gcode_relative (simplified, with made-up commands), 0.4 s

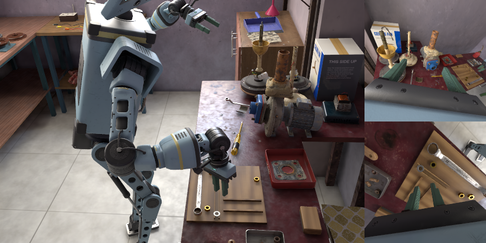R 270 -570 861, 4 -6 -100, -48 88 -7, 28. L 491 167 1179, 64 -67 -39, -72 -69 0, 90. Base. Camera -49 -1456 1773, 18 82 -55, 97 -25 -6

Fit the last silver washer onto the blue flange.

T1 G91 G1 X-21.8 Y-25.1 Z-37.0 A3.0 B1.7 C-2.2 S27.7
